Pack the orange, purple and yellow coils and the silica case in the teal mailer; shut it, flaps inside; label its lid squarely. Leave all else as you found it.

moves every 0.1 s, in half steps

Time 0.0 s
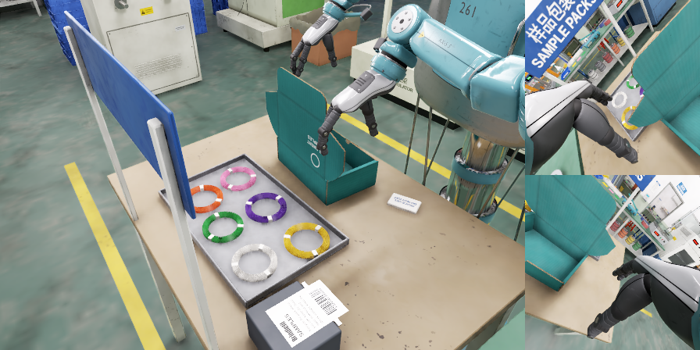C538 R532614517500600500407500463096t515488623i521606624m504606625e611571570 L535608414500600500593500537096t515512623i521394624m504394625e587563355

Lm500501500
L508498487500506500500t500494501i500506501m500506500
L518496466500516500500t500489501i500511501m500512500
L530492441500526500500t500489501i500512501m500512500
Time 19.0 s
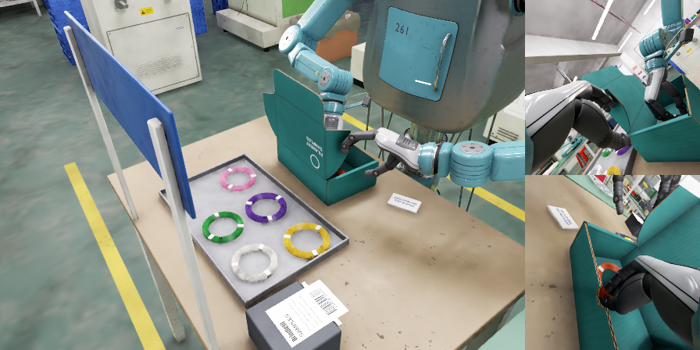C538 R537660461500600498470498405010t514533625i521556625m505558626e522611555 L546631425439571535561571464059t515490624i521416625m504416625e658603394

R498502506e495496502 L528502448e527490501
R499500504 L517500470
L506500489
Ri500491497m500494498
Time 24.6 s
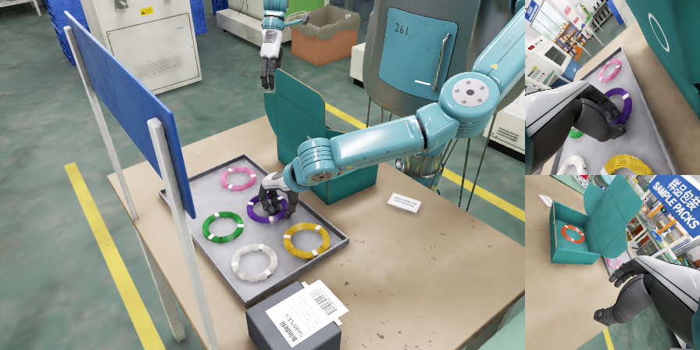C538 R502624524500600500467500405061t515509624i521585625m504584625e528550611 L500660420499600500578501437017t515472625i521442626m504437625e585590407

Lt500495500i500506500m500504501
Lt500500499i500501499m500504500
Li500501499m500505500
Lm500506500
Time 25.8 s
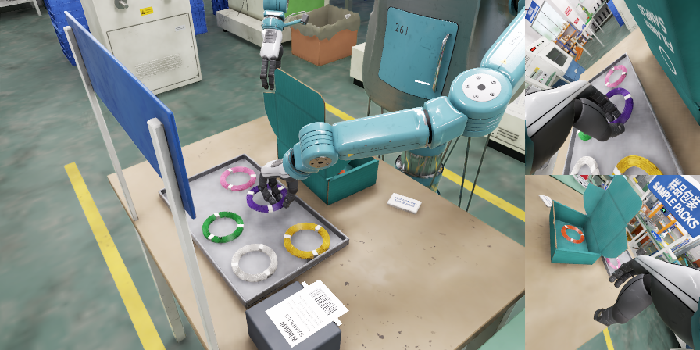C538 R502624524500600500467500405061t515509624i521585625m504584625e528550611 L500651420499600500578501437012t515470624i521445625m504441625e587587403

hold
L503496497
L522484484
L545470469
L571466454502498501500
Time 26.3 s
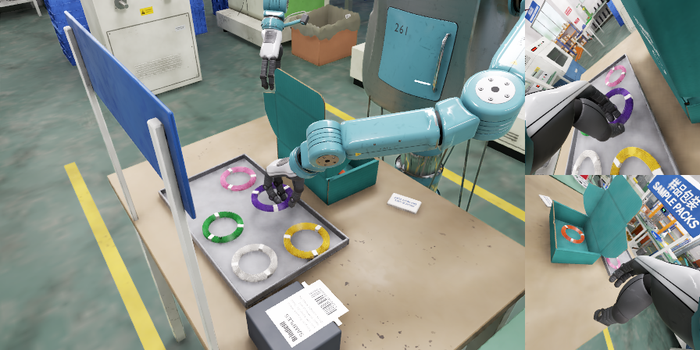C538 R501624524500600500467500405061t515509624i521585625m504584625e528550611 L505648417499600500578501437012t515470624i521445625m504441625e592586397

L588466448
L596468448501498498500e597480434
L598468453501498498500e598474443
L600468460
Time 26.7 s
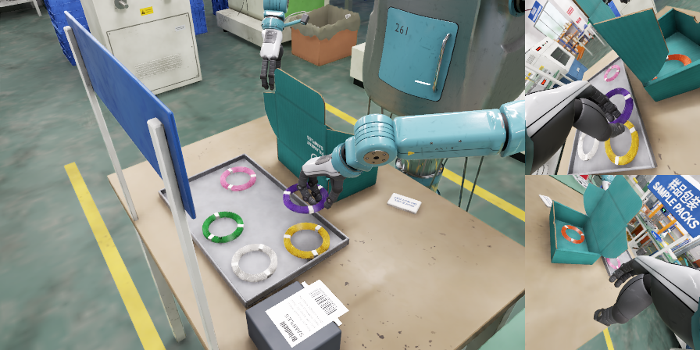C538 R502624524500600500467500405061t515509624i521585625m504584625e528550611 L524641406499600500579501439012t515470624i521445625m504441625e612582383

L604468468
L606468479
L608468493
L605468515
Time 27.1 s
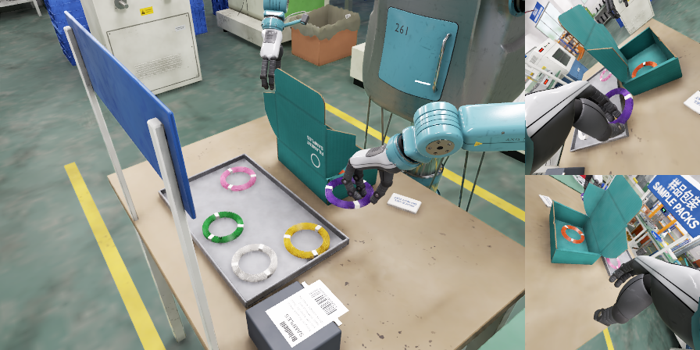C538 R502624524500600500467500405061t515509624i521585625m504584625e528550611 L547634402498600500579502439012t515470624i521445625m504441625e635576376

L600468534
L591470556
L576472575
L553478592501498498500
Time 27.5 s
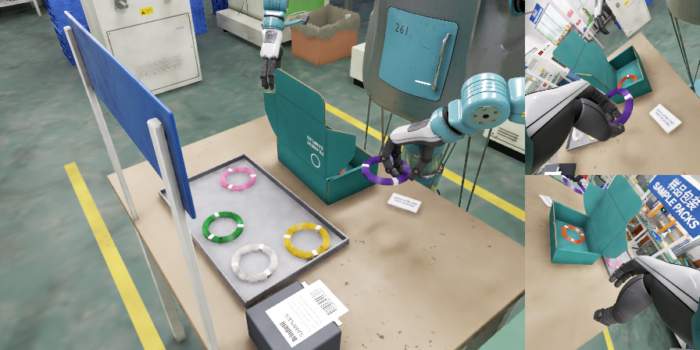C538 R502624524500600500467500405061t515509624i521585625m504584625e528550611 L564628410499600500579501439012t515470624i521445625m504441625e652570376

L526486602501494498500e490504499
L490496604501488498500
L457504600502482501500
L434518587502476501500
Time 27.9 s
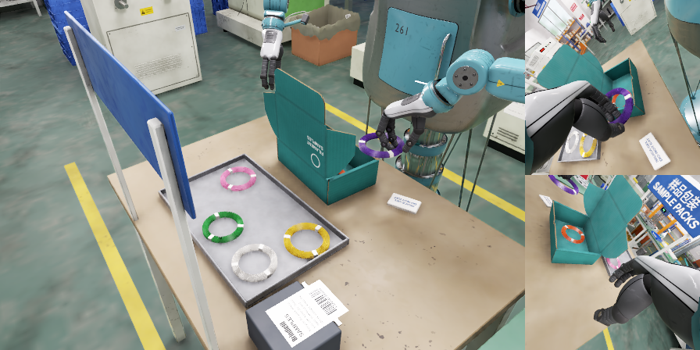C538 R502624524500600500467500405061t515509624i521585625m504584625e528550611 L566626434499600500584501446012t515470624i521445625m504441625e643576376

L422532573502472501500
L420548559502470501500
L424564548500468500500
L436582533500466500500
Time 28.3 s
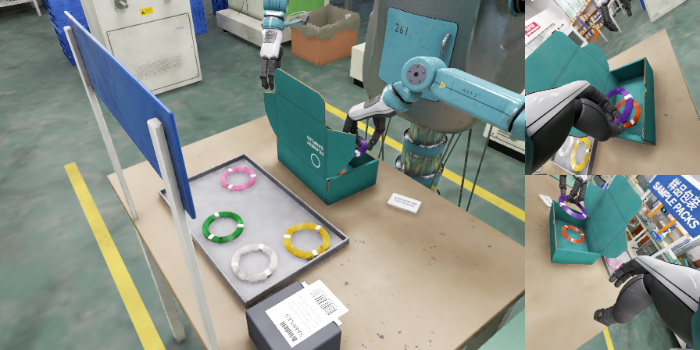C538 R502624524500600500467500405061t515509624i521585625m504584625e528550611 L549636448499600501594501465012t515470624i521445625m504441625e622592385

L452594522499468502500
L473588512499474502500e491552544
L488572504500482500500
L496550499500490500500
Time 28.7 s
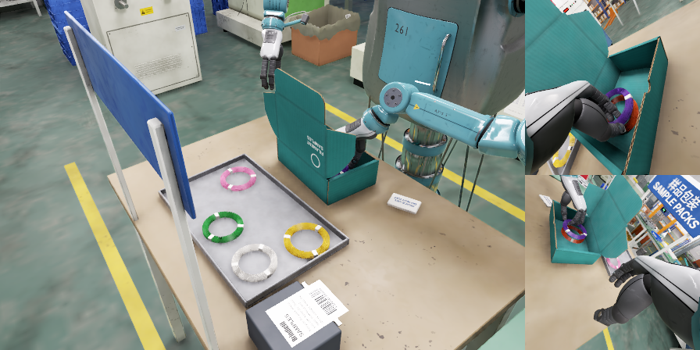C538 R502624524500600500467500405061t515509624i521585625m504584625e528550611 L542651451499600501598501482012t515470624i521445625m504441625e618603394

L501532498
L501516498
hold
hold
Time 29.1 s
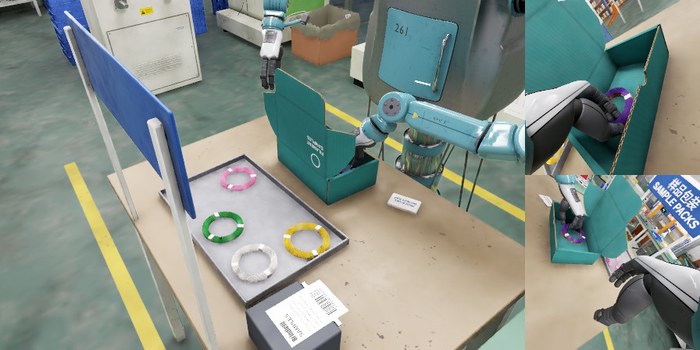C538 R502624524500600500467500405061t515509624i521585625m504584625e528550611 L542657451499600501599501485012t515470624i521445625m504441625e619605396

hold
Lt501493498i500505498m500502499
L500498500t500499500i500500501m500501500
Lt500501500i500499500m500499500
L500496500t500501500i500499500m500498500
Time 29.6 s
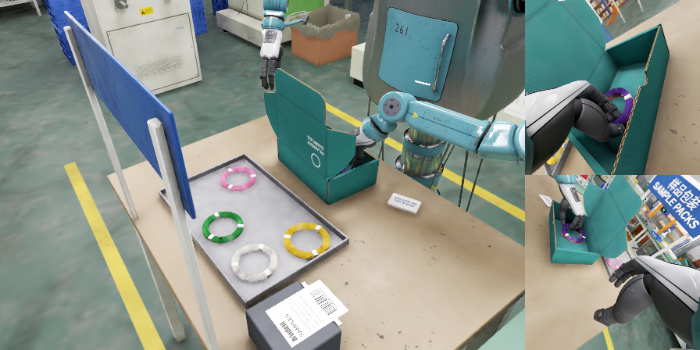C538 R502624524500600500467500405061t515509624i521585625m504584625e528550611 L542657451499600501599501485015t515472624i521443626m504440625e619605396

Lt500502500i500498499m500497500
L500494500t500502500i500497500m500497500
L500474500t500508500i500487500m500491500
L501448498501500498500t500512500i500482500m500487500
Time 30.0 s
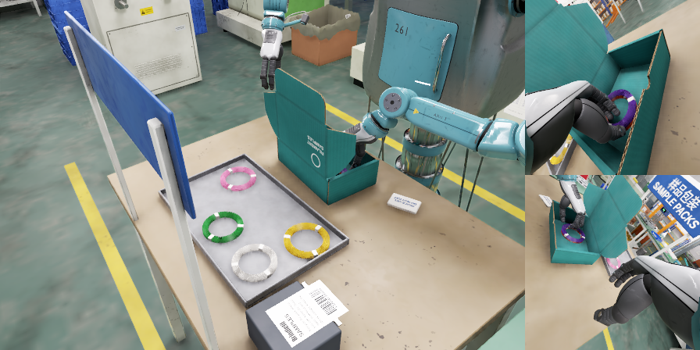C538 R502624524500600500467500405061t515509624i521585625m504584625e528550611 L542653451499600501599501485027t514476624i521436626m504434625e619604395

L508422496502502494500t501510500m500488500
L515404494505502491500t501504500e481454470
L523396489506502489500
L529396483506502489500
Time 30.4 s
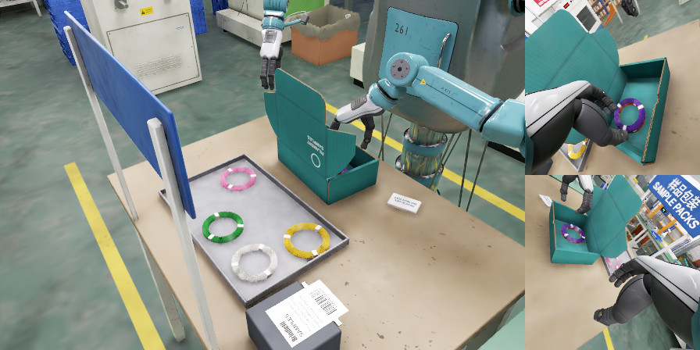C538 R501624524500600500467500405061t515509624i521585625m504584625e528550611 L546633450505600504599496483044t515483624i521424625m504424625e616596389

L536400476506502489500
L539404467506502489500
L540412452506500489500
L539426435506498489500
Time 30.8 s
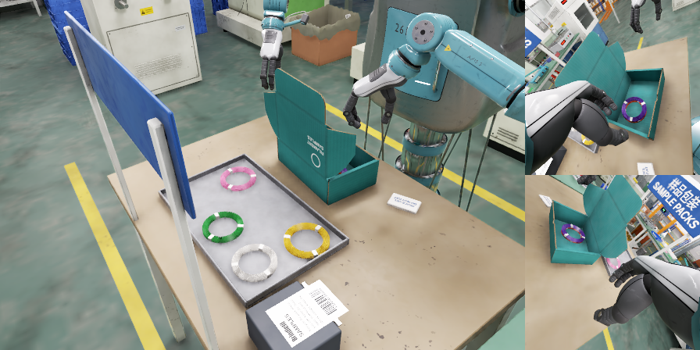C538 R502624524500600500467500405061t515509624i521585625m504584625e528550611 L555613441512599508598490483044t515483624i521424625m504424625e619584382

L529456415
L515486400502496494500
L497516398
L480540404500496500500
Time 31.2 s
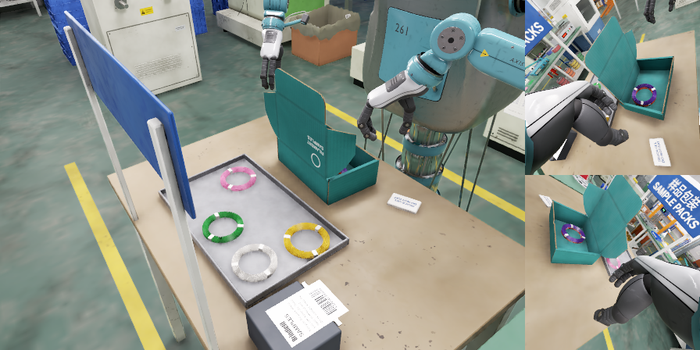C538 R502624524500600500467500405061t515509624i521585625m504584625e528550611 L557612421515598510598487485044t515483624i521424625m504424625e633577376

L461556415497494503500
L449564426496494505500
L438568441496496507500e476522509
L432570451493496508500
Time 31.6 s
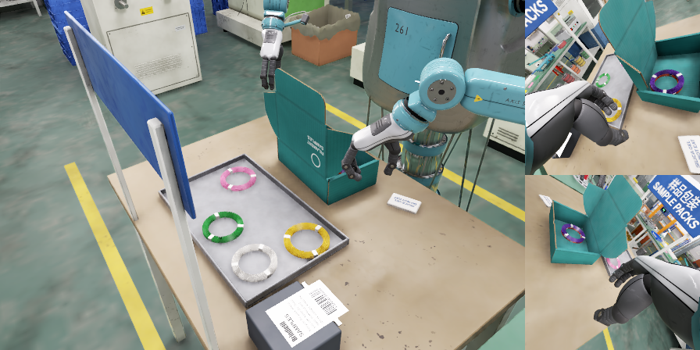C538 R502624524500600500467500405061t515509624i521585625m504584625e528550611 L545625406511599508599490488044t515483624i521424625m504424625e634580378

L426572462493496508500
L426576470492494510500
L427580477492492512500
L436582484492492512500
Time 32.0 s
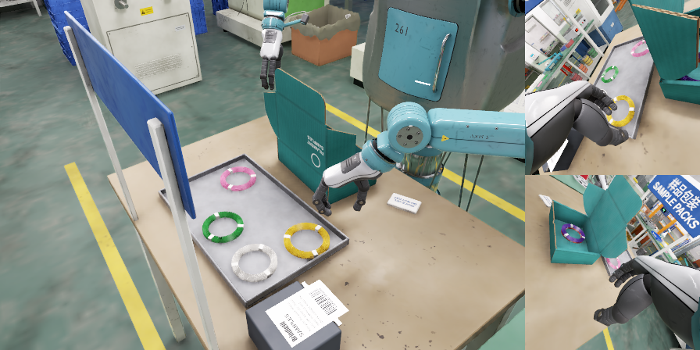C538 R502624524500600500467500405061t515509624i521585625m504584625e528550611 L530642399504600504600496493044t515483624i521424625m504424625e624588382

L454574493492492510500
L475560498492492510500
L489536501496494507500
hold
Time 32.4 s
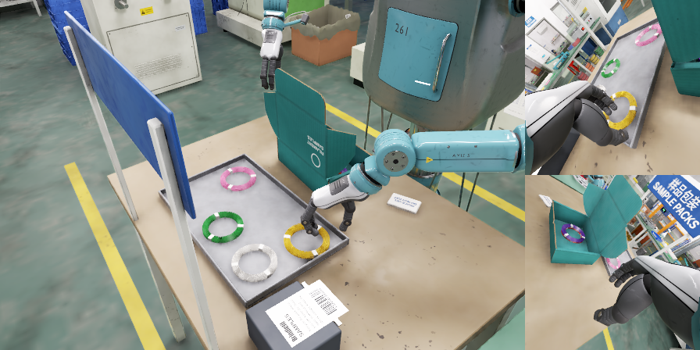C538 R502624524500600500467500405061t515509624i521585625m504584625e528550611 L525652398499600500600501498044t515483624i521424625m504424625e620595387

hold
hold
L497512501t500496500i500503500m500503500
L496526501t500494500i500505500m500505500
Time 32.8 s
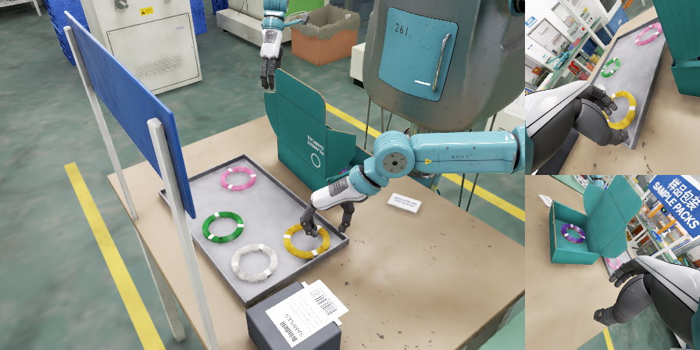C538 R502624524500600500467500405061t515509624i521585625m504584625e528550611 L524654398499600500600501498041t515481624i521425625m504425625e620595387

L495528502i500505500
L497522501t500495500i500505500m500505500
L499520502t500496500i500505500m500505500
L500518500t500496500i500505500m500505500
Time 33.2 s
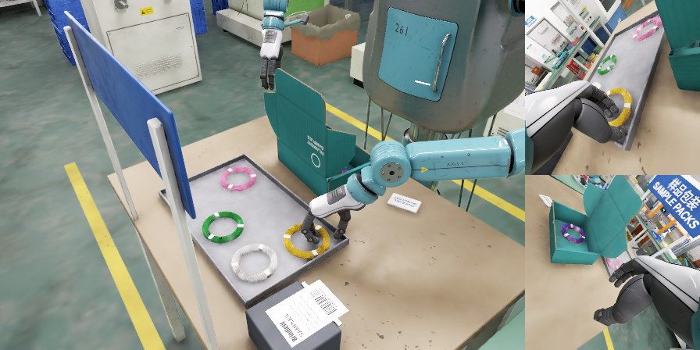C538 R502624524500600500467500405061t515509624i521585625m504584625e528550611 L524659398499600500600501498028t516475625i521432626m504432625e619597389

L500510500t500496500i500506500m500505500
Lt499495500i500506500m500505500
L500502500i500506500m500505500
Lt500495500i500506500m500505500
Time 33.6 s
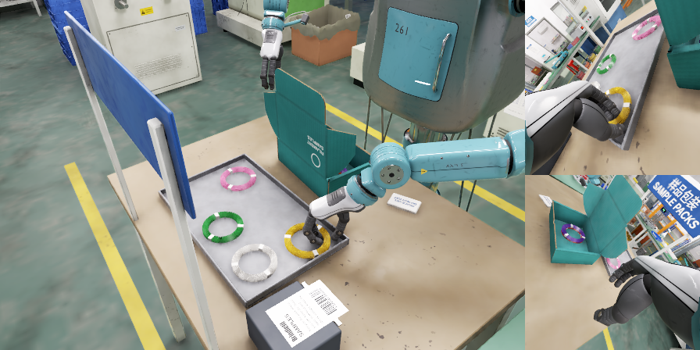C538 R502624524500600500467500405061t515509624i521585625m504584625e528550611 L524659398499600500600501498018t515471625i521439626m504438625e619597389

R500500500 Lt500495500i500506500m500505500
Lt500494500i500506500m500505500
Lt500499500i500501500m500505500
Lt500495499i500503499m500501500
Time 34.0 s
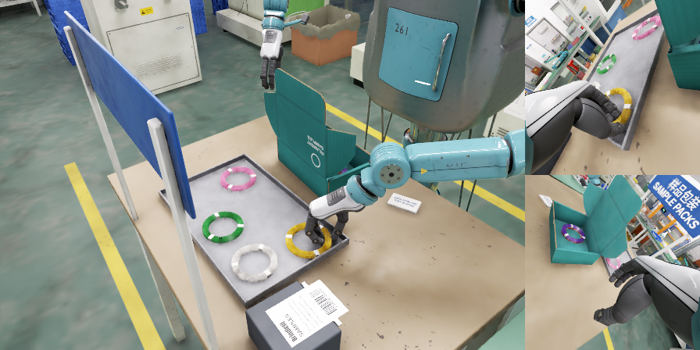C538 R502624524500600500467500405061t515509624i521585625m504584625e528550611 L524659398499600500600501498013t515470625i521442626m504442626e619597389

Lt501490497i500506498m500501499
L500500500t501484495i499509496m500502498
L500484500t501484495i499510496m500504498
L500468500
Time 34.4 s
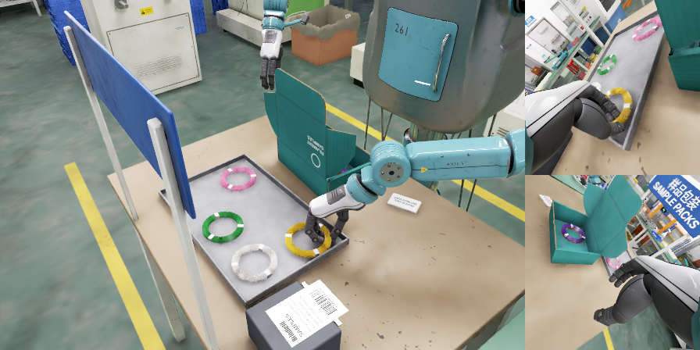C538 R502624524500600500467500405061t515509624i521585625m504584625e528550611 L524657398499600500600501498011t515468625i521442626m504441625e619597389

L500460500m500505498
L500464500
L500476500
hold
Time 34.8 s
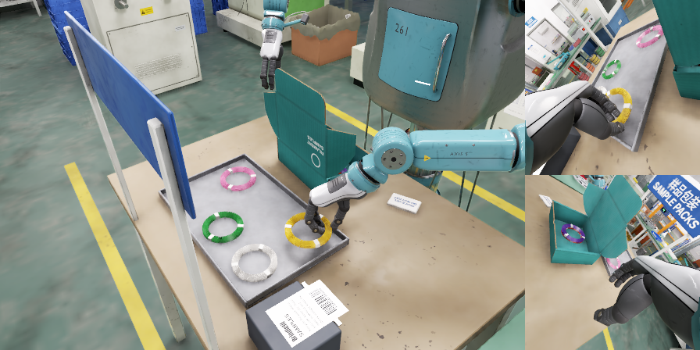C538 R502624524500600500467500405061t515509624i521585625m504584625e528550611 L524651399499600500600501498011t515468625i521442626m504441625e620595387

hold
hold
L510472497500508500500
L521442494500516500500e520464473
L532420492500518500500e531452466
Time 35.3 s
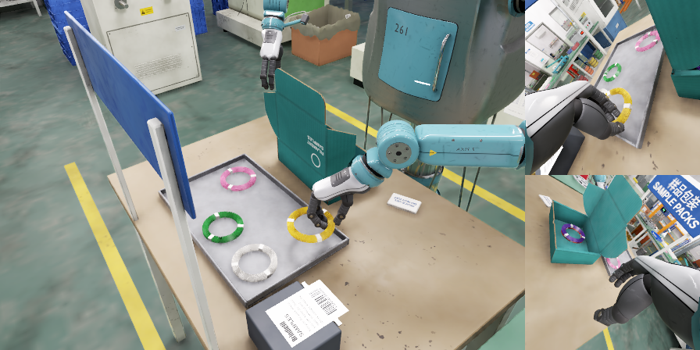C538 R502624524500600500467500405061t515509624i521585625m504584625e528550611 L526645398499600500600501493011t515468625i521442626m504441625e622591384

L544408496500516500500
L548402502500514500500
L552402509503514499500
L553406518503514499500
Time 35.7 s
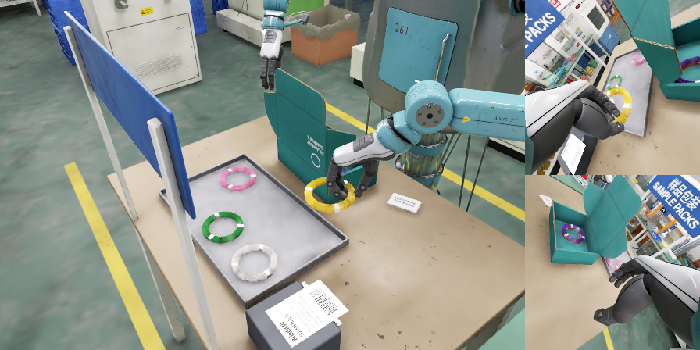C538 R502624524500600500467500405061t515509624i521585625m504584625e528550611 L536625398498600500598502482011t515468625i521442626m504441625e631581378

L552408528500514500500
L550414545500514500500
L549422559501514498500
L544434574501516498500
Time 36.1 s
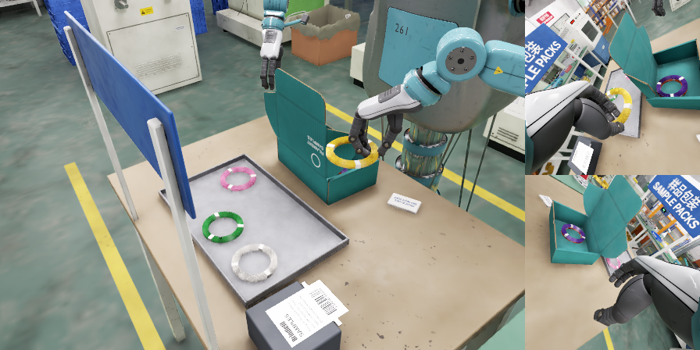C538 R502624524500600500467500405061t515509624i521585625m504584625e528550611 L547607407498600500596502472011t515468625i521442626m504441625e637574375

L540448586503514499500
L535466596503512499500
L526486602501512498500e461500502
L514514602501510498500
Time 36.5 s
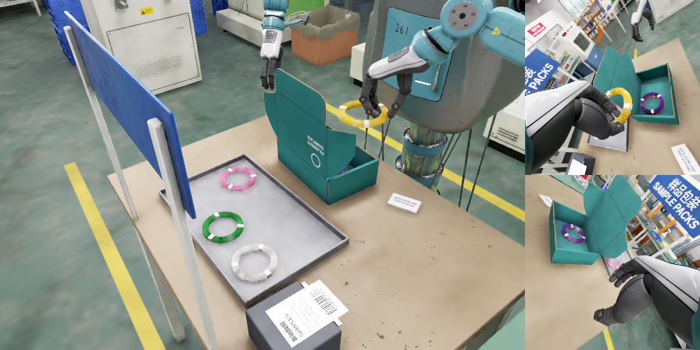C538 R502624524500600500467500405061t515509624i521585625m504584625e528550611 L554599424498600500593502463011t515468625i521442626m504441625e632572375

L504540594500506500500
L492568578
L481584561502500501500
L474596544502496501500
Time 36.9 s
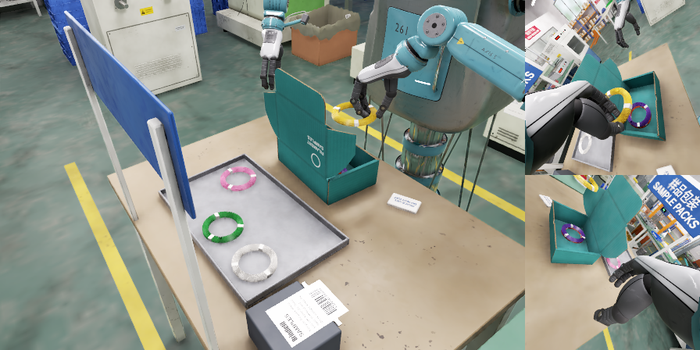C538 R502624524500600500467500405061t515509624i521585625m504584625e528550611 L553612444499600500592501460011t515468625i521442626m504441625e622582380

L472600533502494501500
L471602524500490500500
L471604517500486500500
L473606512499478502500
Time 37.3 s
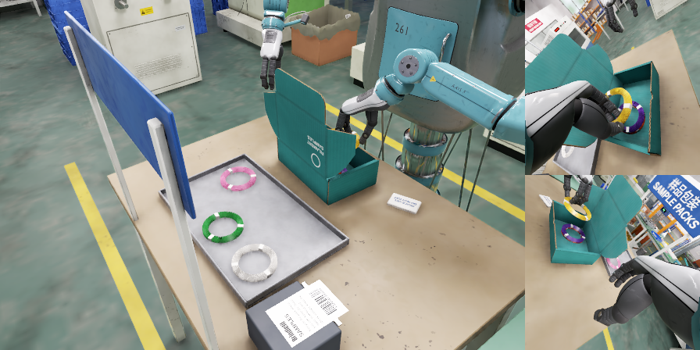C538 R502624524500600500467500405061t515509624i521585625m504584625e528550611 L547634450500600501594501467011t515468625i521442626m504441625e619595388

L477602507499474502500e506554538
L486580504499476502500
L494556500500480500500
L498536499
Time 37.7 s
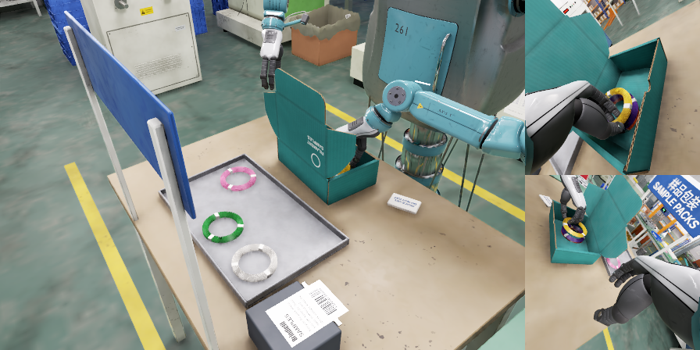C538 R502624524500600500467500405061t515509624i521585625m504584625e528550611 L544651451499600501599501483011t515468625i521442626m504441625e620605395

L499526497
L499514497
L500504500499500502500
hold
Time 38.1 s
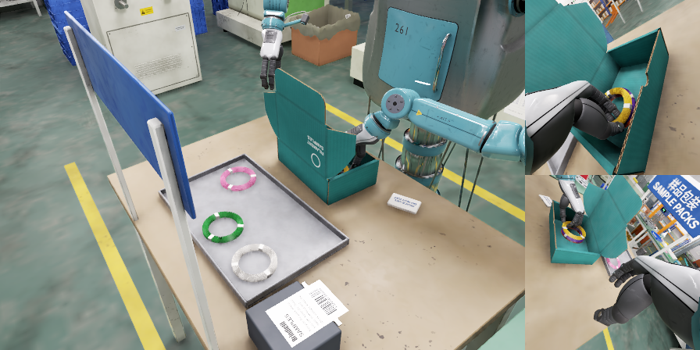C538 R502624524500600500467500405061t515509624i521585625m504584625e528550611 L543655451499600500599501484011t515468625i521442626m504441625e621606396

hold
Lt501490497i500508497m500504498
L500498500t500497499i500503499m500501499
Lt500501500i500499500m500499500
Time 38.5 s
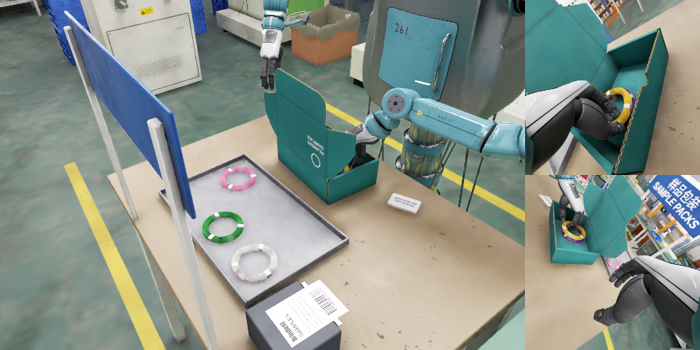C538 R502624524500600500467500405061t515509624i521585625m504584625e528550611 L543655451498600500599502485011t515468625i521443626m504442625e622606396

L498496499i500498500m500498500
Lt500501500i500498500m500498500
L500496500t500502500i500498500m500497500
L500486500t500506500i500493500m500494500
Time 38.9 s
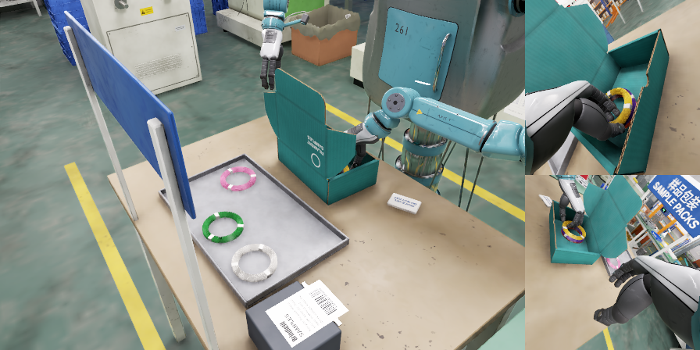C538 R502624524500600500467500405061t515509624i521585625m504584625e528550611 L543654451498600500599502484016t515470625i521440626m504439625e621606396

L500474500t500510500i500488500m500489500
L500464500500502500500t500514500i500484500m500485500
L501458498501504498500t500516500i500483500m500483500
L504450499501508498500t500517500i500483500m500483500
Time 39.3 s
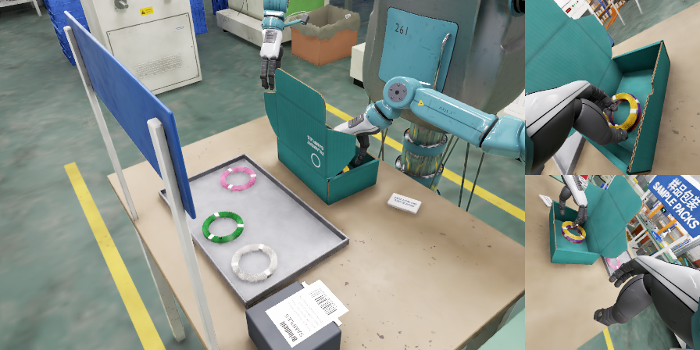C538 R502624524500600500467500405061t515509624i521585625m504584625e528550611 L543647451499600501599501483046t515484625i521423626m504423625e620604394

L506442500501514498500t500518500i500483500m500483500
L512442496501518498500t500518500i500482500m500482500
L520444490501520498500t501515499m500484500
L531456479500520500500i500492499e521456463
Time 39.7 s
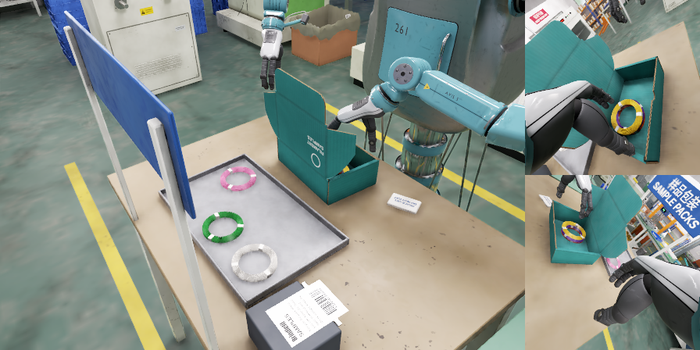C538 R502624524500600500467500405061t515509624i521585625m504584625e528550611 L545636450500600501596501473085t515504625i521403626m504404626e619597389

L538470471500520500500t500503499i500496499
L544488464500518500500
L545500461500516500500
L546512459501512498500
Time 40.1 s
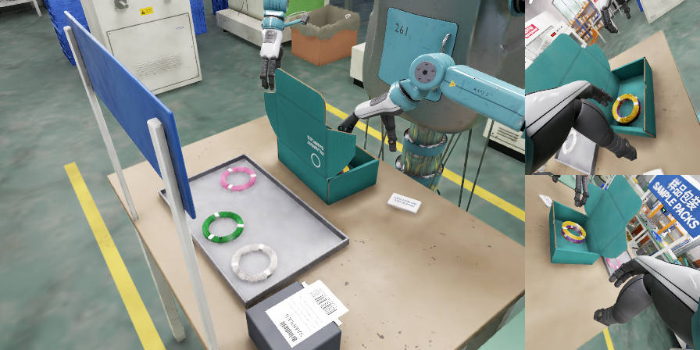C538 R502624524500600500467500405061t515509624i521585625m504584625e528550611 L555631442499600501591501459096t515509624i521397625m504397626e630589382

L544520458501510498500
L543526462500510500500
L540530463500510500500
L540534463500508500500
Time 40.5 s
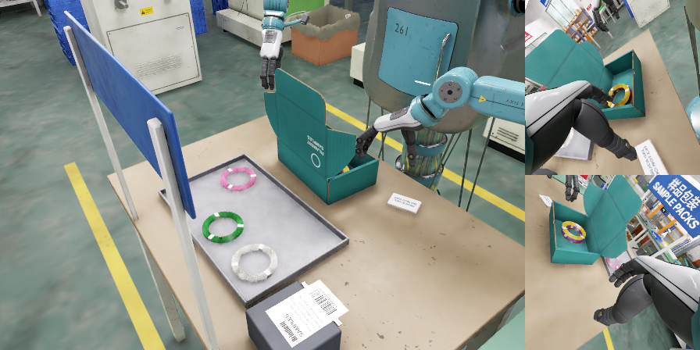C538 R502624524500600500467500405061t515509624i521585625m504584625e528550611 L563635435499600501588501453096t515509624i521397625m504397626e644584379

L538538464500508500500
L534540467500508500500
L531544471500508500500
L526546475500508500500
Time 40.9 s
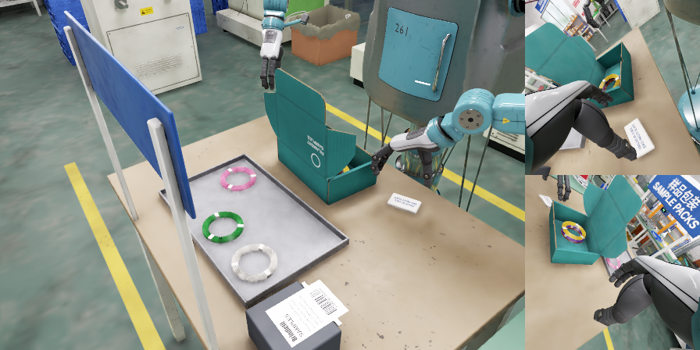C538 R502624524500600500467500405061t515509624i521585625m504584625e528550611 L572645427499600501585501447096t515509624i521397625m504397626e653580379

L518546483500508500500
L510538491500506500500
L503526497500504500500
L502514501
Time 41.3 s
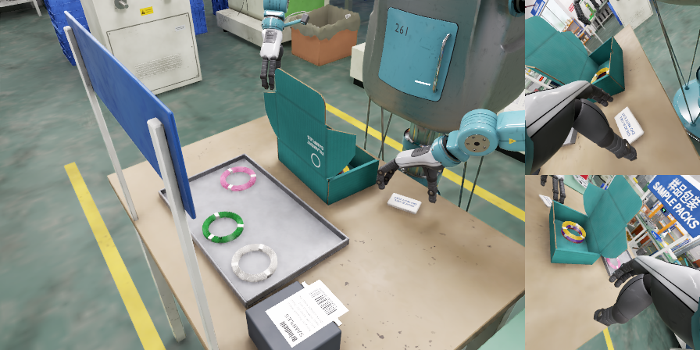C538 R502624524500600500467500405061t515509624i521585625m504584625e528550611 L574652424499600501582501443096t515509624i521397625m504397626e654581380

L500504500
hold
hold
hold
L499512502t500495501i500504501m500502500
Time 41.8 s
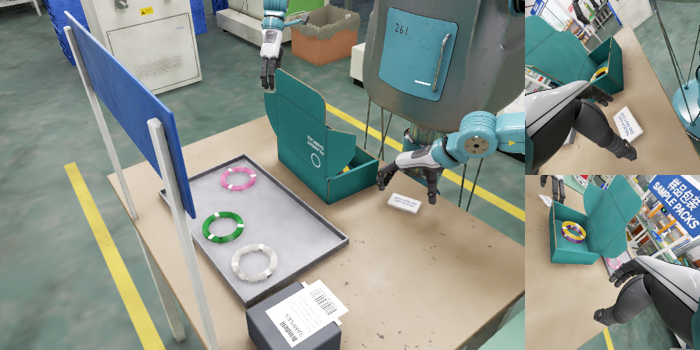C538 R502624524500600500467500405061t515509624i521585625m504584625e528550611 L574653424499600501582501443096t515509624i521397625m504397626e654581380

L501526504t500492501i500506501m500504500
L501528504i500506500m500504500
L501522503t500495500m500504500
L500520500t500497500i500503500m500504500
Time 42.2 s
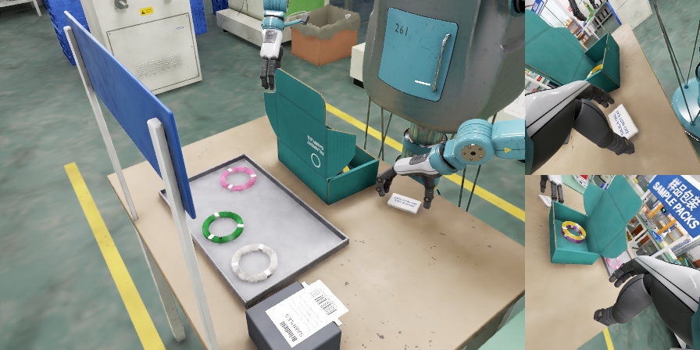C538 R502624524500600500467500405061t515509624i521585625m504584625e528550611 L574658425499600501582501443084t515501625i521404626m504401626e653583381

L500518500t500496500i500504500m500505500
Lt500496500i500504500m500505500
Lt500496500i500503500m500505500
L502500501t500496500i500504500m500505500
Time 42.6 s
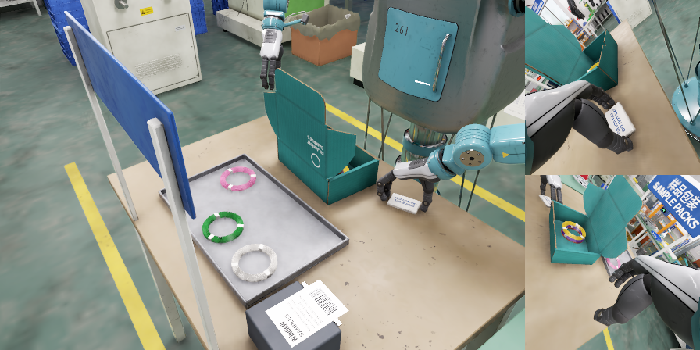C538 R502624524500600500467500405061t515509624i521585625m504584625e528550611 L574661425499600501582501443074t515497625i521408626m504407625e653584381

Lt500496500i500504500m500505500
Lt500496500i500504500m500505500
Lt500497500i500504500m500505500
Lt500501500i500504500m500505500
